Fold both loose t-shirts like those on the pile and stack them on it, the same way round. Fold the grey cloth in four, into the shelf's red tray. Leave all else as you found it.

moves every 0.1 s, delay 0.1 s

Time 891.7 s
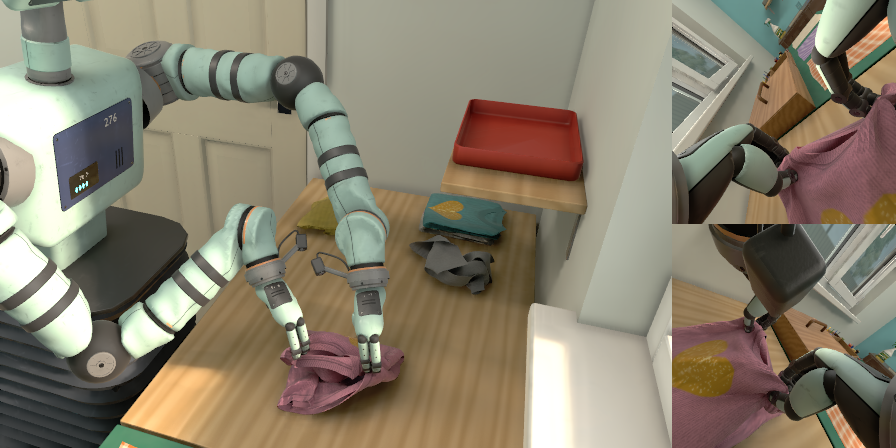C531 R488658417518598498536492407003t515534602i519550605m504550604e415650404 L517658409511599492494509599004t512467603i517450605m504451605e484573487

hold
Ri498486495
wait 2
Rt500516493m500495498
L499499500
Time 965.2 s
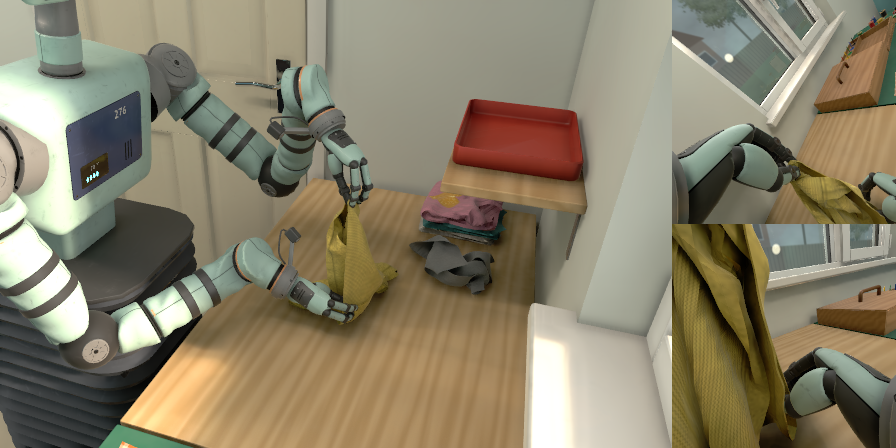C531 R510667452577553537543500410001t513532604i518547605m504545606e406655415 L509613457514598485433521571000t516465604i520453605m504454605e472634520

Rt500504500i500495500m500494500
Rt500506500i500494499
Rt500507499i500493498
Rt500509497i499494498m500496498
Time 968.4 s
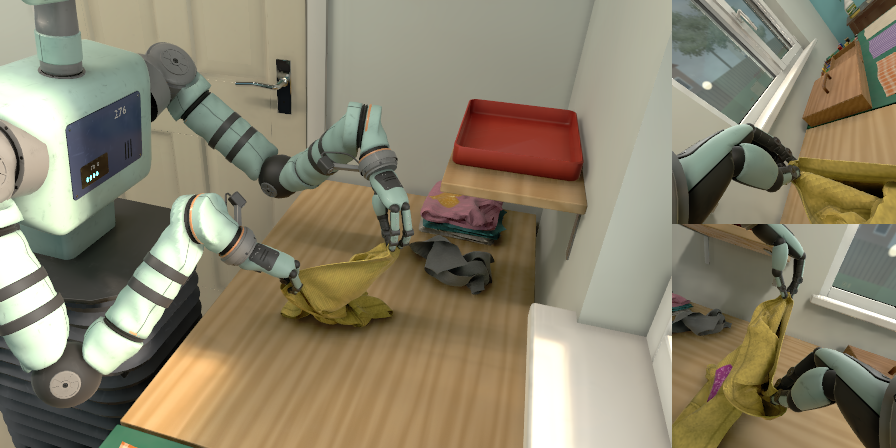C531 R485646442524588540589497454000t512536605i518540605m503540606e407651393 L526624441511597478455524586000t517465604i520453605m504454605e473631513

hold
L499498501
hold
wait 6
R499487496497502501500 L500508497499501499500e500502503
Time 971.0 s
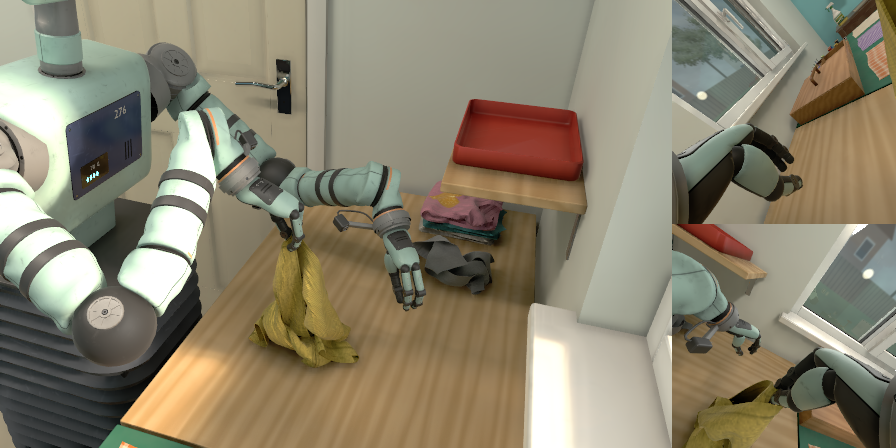C531 R487616430520597514583490445000t512536605i518540605m503540606e439607373 L533647432511596473463530588018t513476604i518445605m503446605e472633514

R512475491497503500500e505461492 L512498490497499498500t500506500i500494500m500494500e507489494
R513475491497503499500e503463494 L512498491496499498500t500502500i500498500m500498500e507488494
R513476491497503500500e501465496 L511499490496499498500t500504500i500496500m500495500e506489492
R511478491498503500500e500470498 L510499491497498499500m500497500e506489492
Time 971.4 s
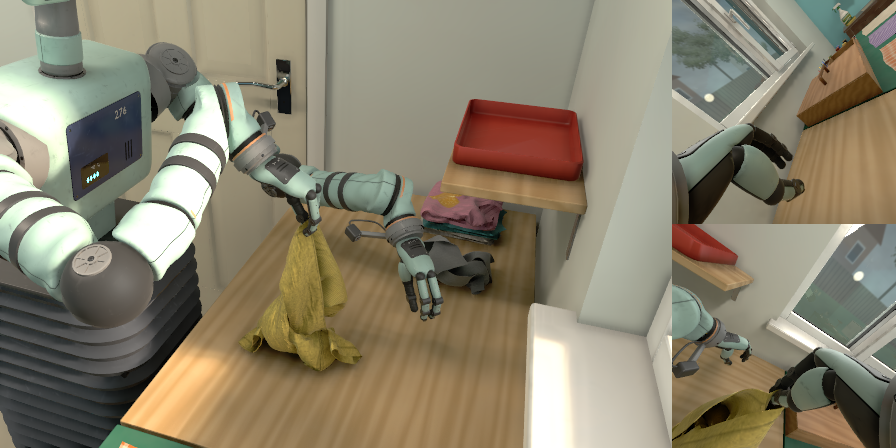C531 R494606425521597508580488442000t512536605i518540605m503540606e441589369 L538647427514594468462535586027t512480604i518441605m503441605e474629511

R505486495e500484499 L505499495e504493496
hold
R499498501 L499498501500500499500
hold
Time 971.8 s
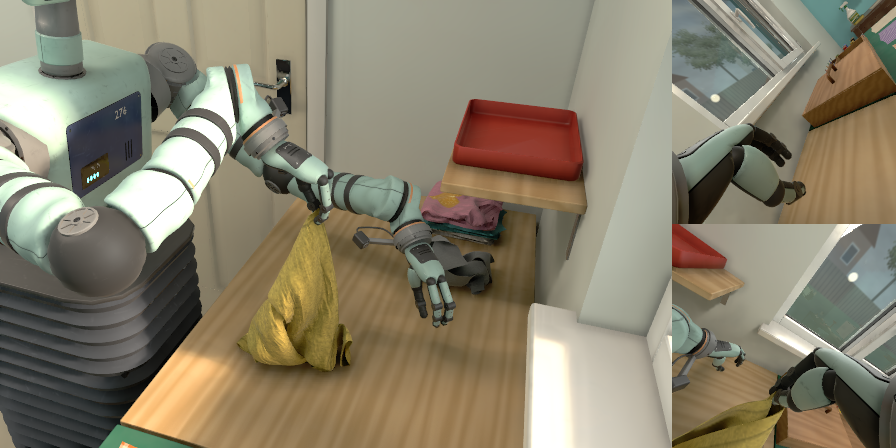C531 R497600422521598506579487440000t512536605i518540605m503540606e441580368 L542647424515593466461537584031t512482604i518439605m503438606e476626510

hold
hold
hold
hold
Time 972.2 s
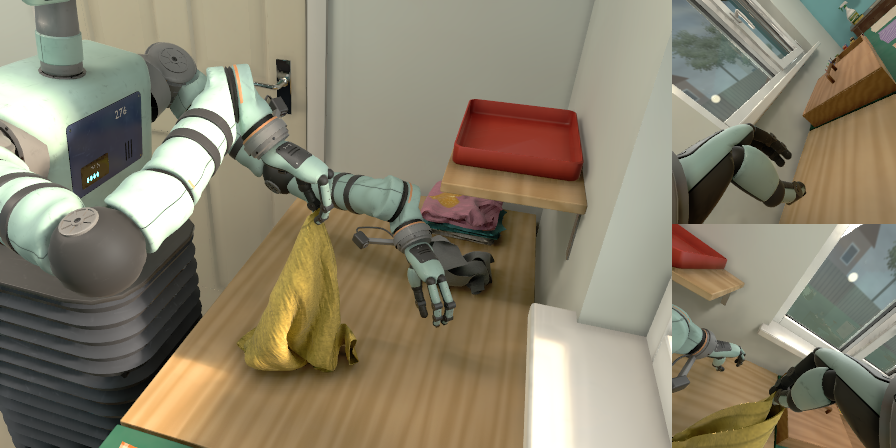C531 R497600422521598506579487440000t512536605i518540605m503540606e441580368 L542647424516593466461537584031t512482604i518439605m503438606e476626510

hold
hold
hold
hold
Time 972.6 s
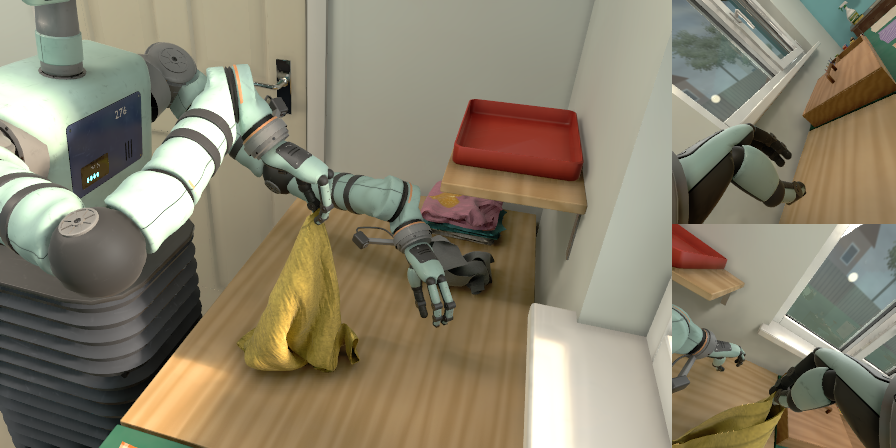C531 R497600422521598506579487440000t512536605i518540605m503540606e441580368 L542647424516593466461537584031t512482604i518439605m503438606e476626510

hold
hold
hold
hold
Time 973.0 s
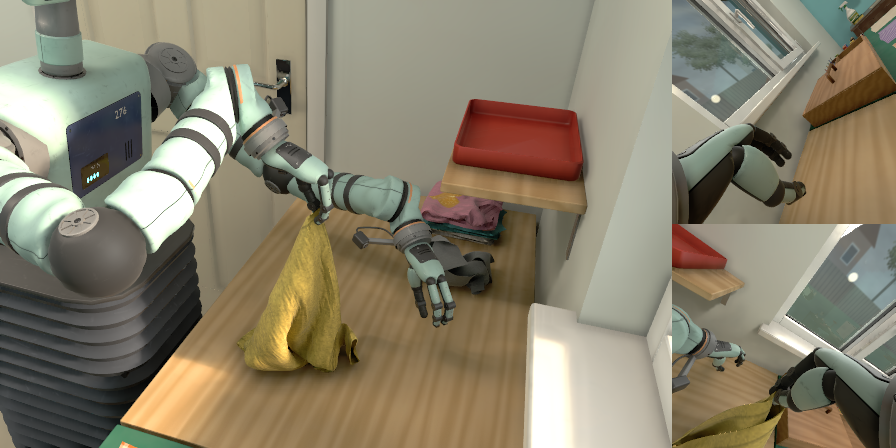C531 R497600422521598506579487440000t512536605i518540605m503540606e441580368 L542647424516593466461537584031t512482604i518439605m503438606e476626510

hold
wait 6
L497494519499497506500t500502500i500499500m500499500
L495491538498494512500t500503500i500498500m500498500
R499498501499500500500 L495491545498493514500i500497500m500498500
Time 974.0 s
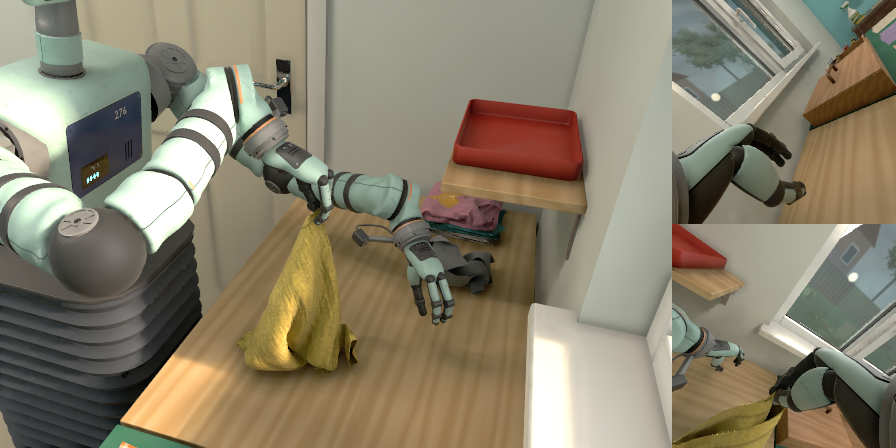C531 R497600422521598506579487440000t512536605i518540605m503540606e441580368 L541647427513593466458536583032t512483604i518438605m503438606e476627513

L495491545498492515500m500498500
L495491544499492515500t500502500i500497500m500498500
L494493542498492514500t500502500m500498500
L487499529496492513500t500503500i500498500m500498500
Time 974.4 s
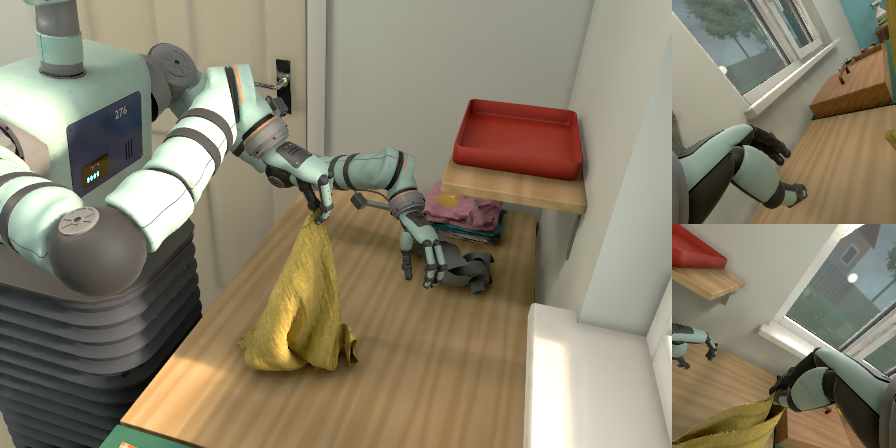C531 R497600422521598505579486440000t512536605i518540605m503540606e441580368 L539643446497593464442528576037t512485604i518435605m503436606e475631527

L480505516494492512500m500498500
L477508510494492512500t501502500i500498500m500498500
L476509509494492512500t501502500i500498500m500498500
L476508509493492511500t500502500i500498500m500498500
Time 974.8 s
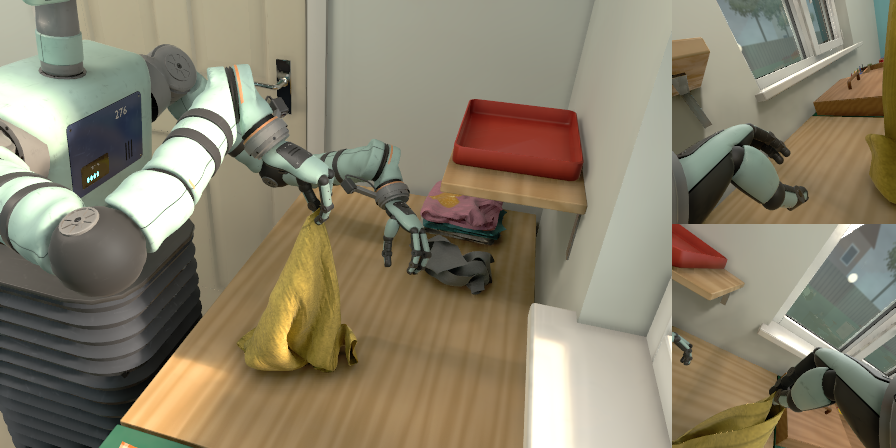C531 R497600422521598505579486440000t512536605i518540605m503540606e441580368 L531645455485588455428522566042t512488604i518434605m503433606e469637536

L476508509493491511500t500502500i500498500m500498500e477518508
L477509509493491511500t500502500
L477509508493492511500t500502500i500498500m500498500
L476509508494492511500t500502500
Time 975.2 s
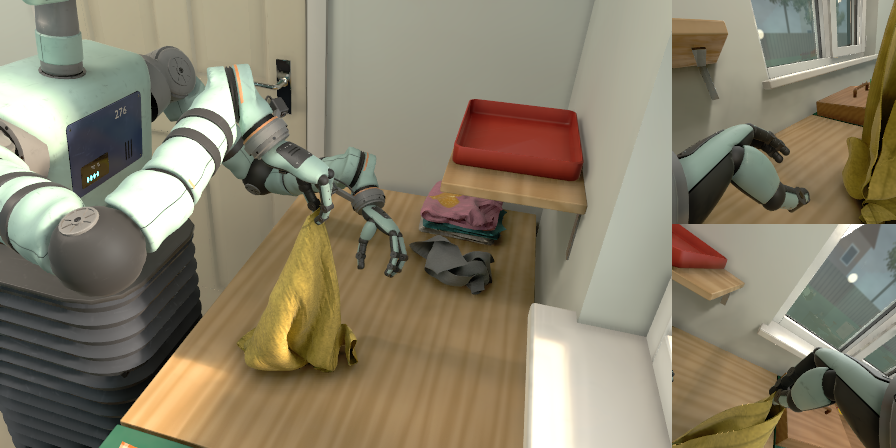C531 R497600422521598505579486440000t512536605i518540605m503540606e441580368 L520649459478579443417515553046t513490604i518431605m503431606e458645541

L478508508494492510500
L486504505496496506500
L495501501499499502500
hold
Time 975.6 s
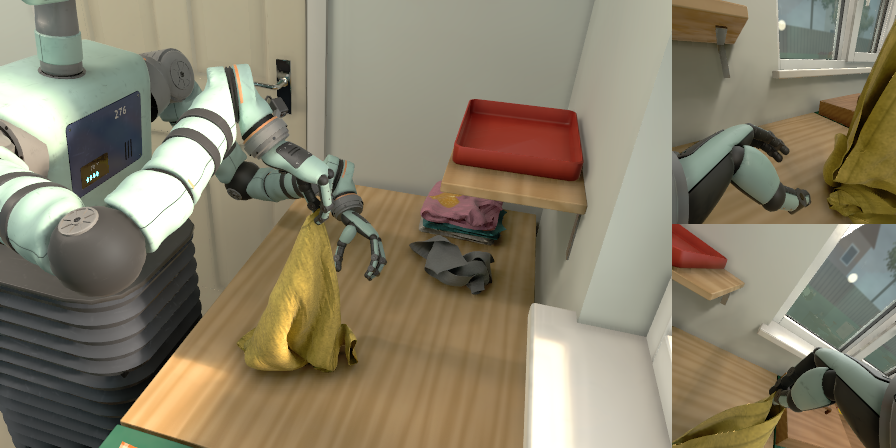C531 R497600422521598505579486440000t512536605i518540605m503540606e441580368 L512653462474571434410507543049t513492604i518430605m503430606e449650545

hold
L499498500
R498498501
L499498500500501500500t500499500
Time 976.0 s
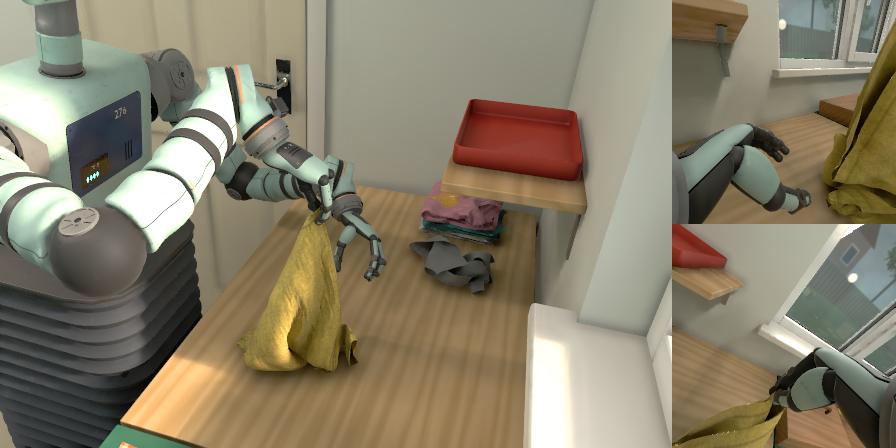C531 R497600422521598505579486440000t512536605i518540605m503540606e441580368 L512653461474571434410507543049t513492604i518430605m503430606e449650545

L497501493500506502500t500494500i500503500m500502499
L495504486501512505500t500498500i500502500m500502500
L494504483502514506500t500496500i500503500
L494504483501515505500t501490499i500507500m500504500
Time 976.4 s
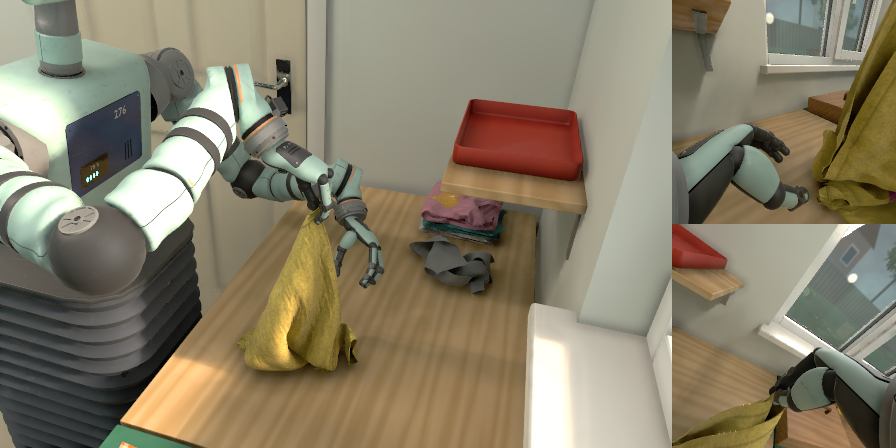C531 R497600423521598505579486440000t512536605i518540605m503540606e441580368 L510654457463569439416502554044t513488604i518432605m503431605e453648544

L494504484501515505500t500498500i500503500
L494503484501514505500t500494499i500504499
L491502486501509503500t499503500i500499500
L488502489t500502500i499500500m500501500
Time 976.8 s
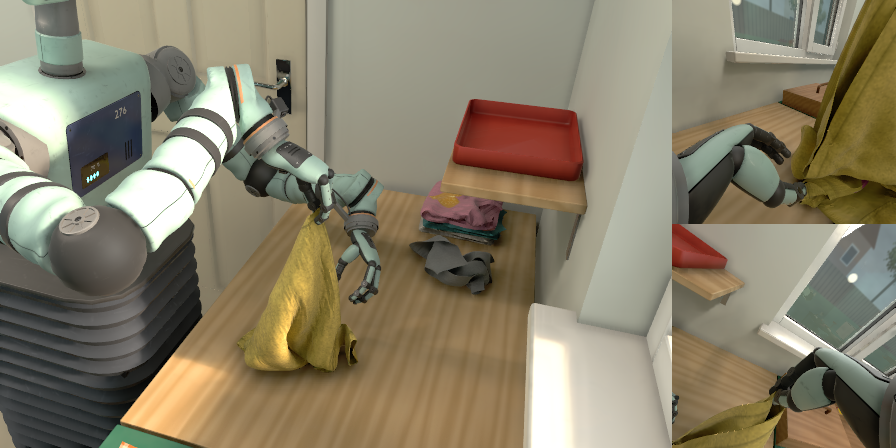C531 R497600423521598505579486440000t512536605i518540605m503540606e441580368 L507657450445567450429495571035t513483604i518437605m503435605e461643538

L487502491i500499500e494506492
L488501491i500501500m500501500
L488501491
L489502491
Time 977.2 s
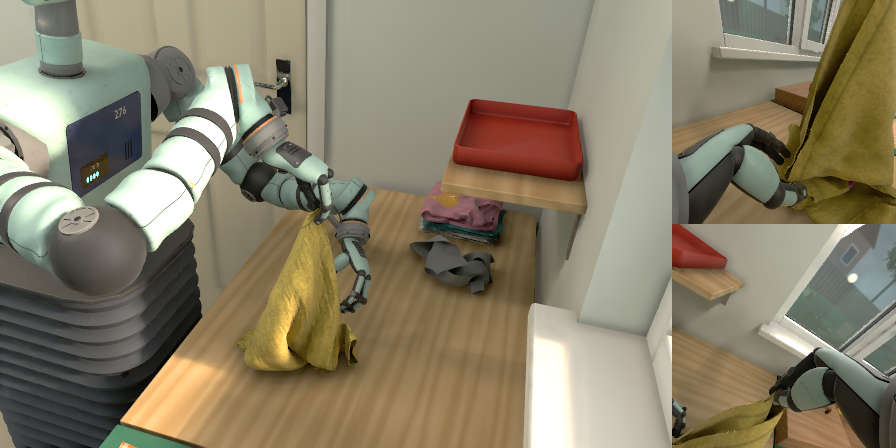C531 R497600423521598505579486440000t512536605i518540605m503540606e441580368 L502658446445567450430495571037t513485604i518436605m503436605e459645535

L492501494
hold
hold
hold
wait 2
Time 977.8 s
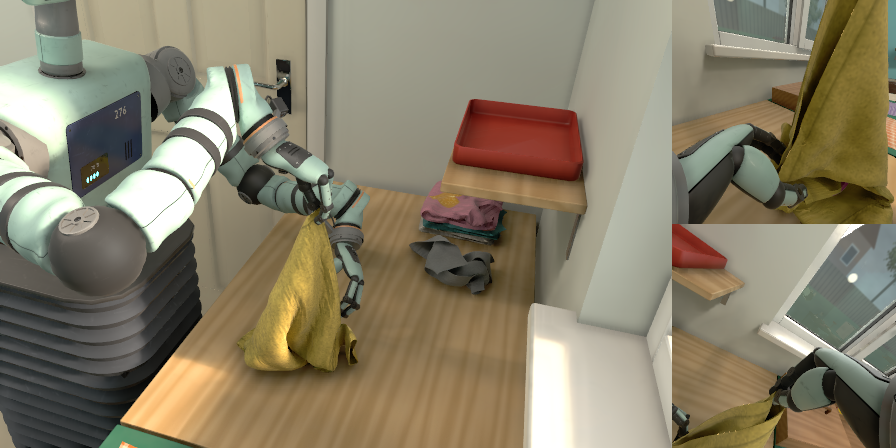C531 R497600422521598505579486440000t512536605i518540605m503540606e441580368 L500659444445567450430495571036t513485604i518437605m503436605e458646534

Lt500497500i500503500m500503500
Li500502500m500501500
Lt500489499i500507499m500503499
Lt500499500i500501500m501500500
Lt500492499i500505499m500504499
Lt500503501i500498501m500501501
Lt500500501i500501501m500502501
Lt500501500i500500501m500500501
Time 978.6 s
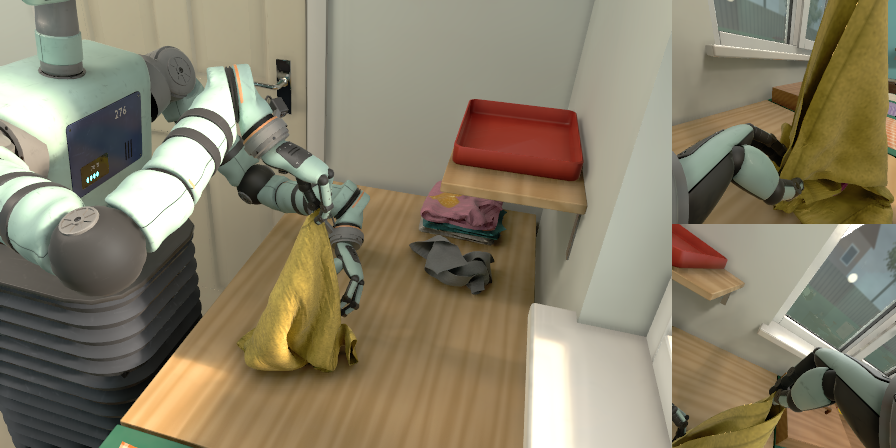C531 R497600422521598505579486440000t512536605i518540605m503540606e441580368 L500659444445567450430495571026t513479604i518441605m503440605e458646534

Lt500491498i500506499m500503499
Lt500499500i500501500m500502500
L499499499t500499501i500502500m500504500
Lt500501501i500501500m500501500
Lt501490498i500508498m500504499
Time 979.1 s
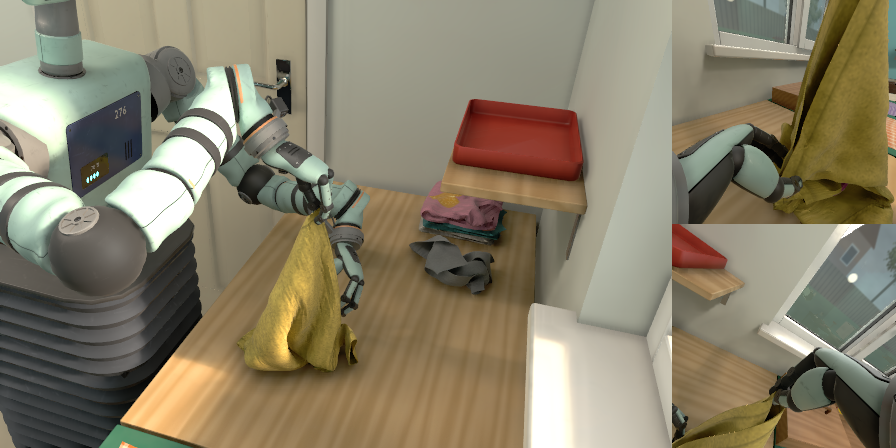C531 R497600423521598505579486440000t512536605i518540605m503540606e441580368 L500659444445567450430495571021t513476604i518444605m503442605e458646534

Lt500497499i500503499m500501499
Lt500492498i500505499m500504499
L499498500t501487496i499508498m500506499
Lt502482493i499512496m500507498
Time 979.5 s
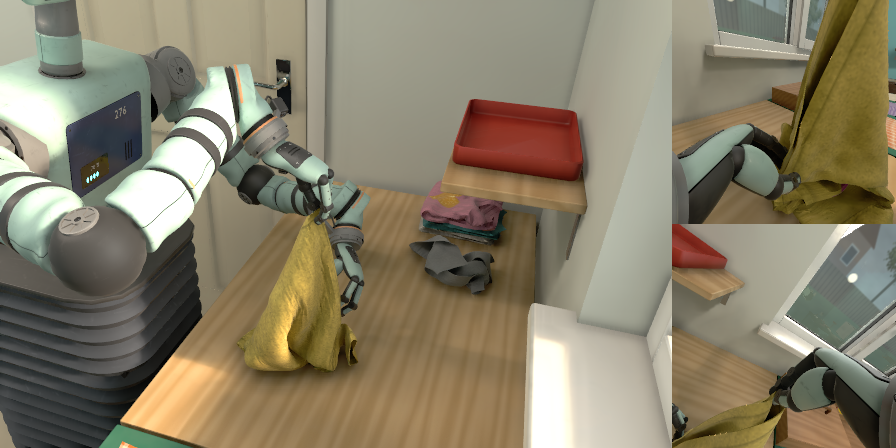C531 R497600422521598505579486440000t512536605i518540605m503540606e441580368 L500659443445567450430495571012t513471603i518449604m503445604e458646534

Lt502485494m500506498
L498498500t502487494i500510496m500505498
hold
L499499499t502487494m500502500
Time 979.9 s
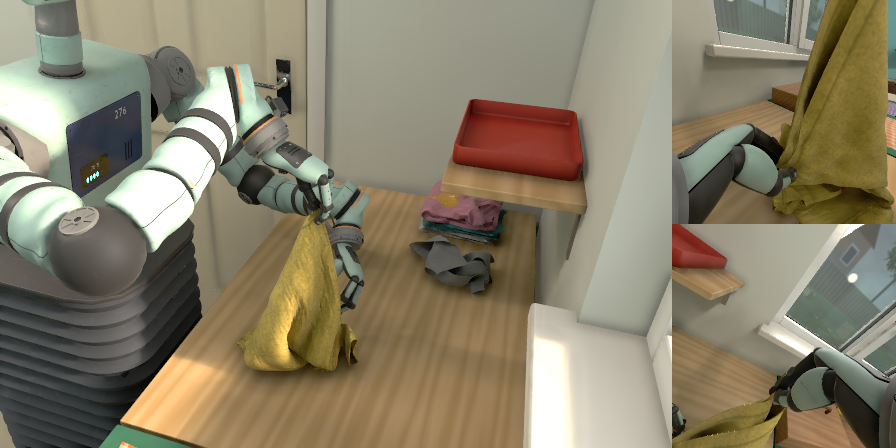C531 R497600422521598505579486440000t512536605i518540605m503540606e441580368 L500659443445567450430495571000t513465602i517453604m503452602e458646534

Lt501486494i499511496m500502500
hold
L499498501i499512496m500502500
Lt501485493i499513495m500502499
hold
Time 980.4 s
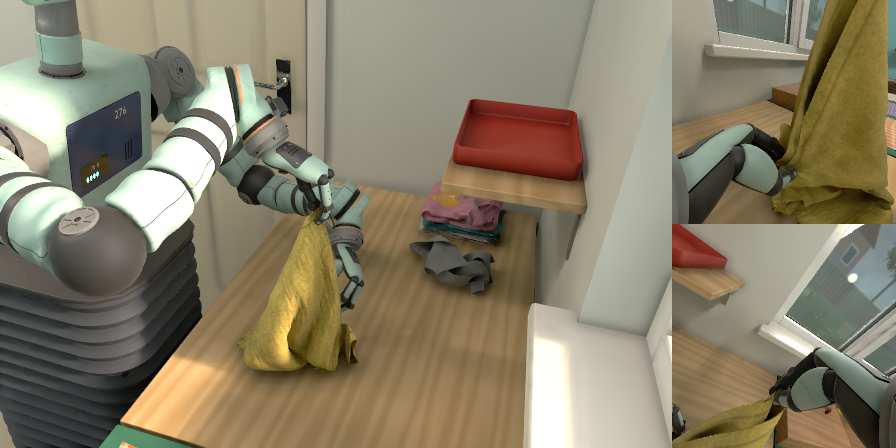C531 R497600422521598505579486440000t512536605i518540605m503540606e441580368 L500659443445567450430495571000t513464602i518453604m503454603e458646533

Lm501503499
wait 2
Lm500503499
L499498500
R495495502500501500500e499492499 L504490499502504497500
R492490504e498478499 L509479498504508492500
R490487504500501500500e497474499 L512474497505509490500i499514495
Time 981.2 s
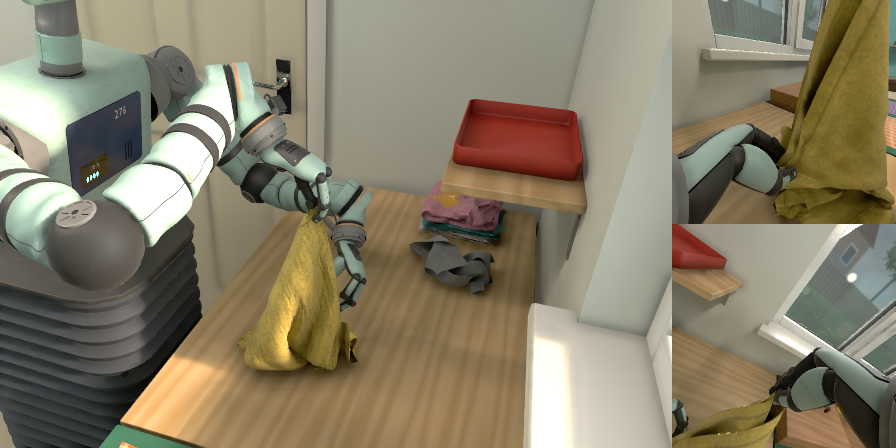C531 R496599423521598505578486439000t512536605i518540605m503540606e441578368 L501656443445570454433496574000t513464602i518453605m504455603e460645533

R490487505500501500500e496472500 L513473497505510490500
R490487505500501500500 L512473497505510489500
R490487505 L512474497505509489500t502484493i497513494
R489487505500501500500 L512474497505509490500m500504498
